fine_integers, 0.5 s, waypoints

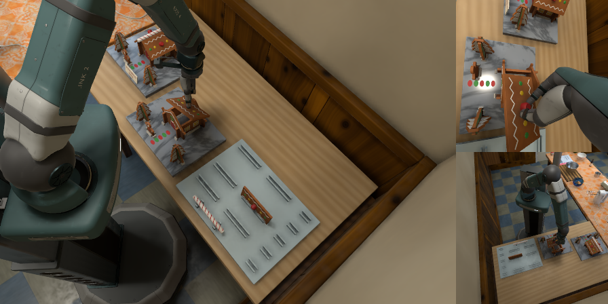R 312 337 189, -1 -56 -83, 7 83 -56, 4, tips 15 34 124, 15 61 125, 7 45 63. Base. Camera 340 -249 998, 10 45 -89, 100 -5 8
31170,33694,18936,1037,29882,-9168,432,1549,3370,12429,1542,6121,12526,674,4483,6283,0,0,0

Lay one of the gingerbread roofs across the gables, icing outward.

28807,36935,18206,-8234,27261,-9834,0,1589,4379,12126,1748,5081,12206,670,4484,6272,1,1,-1
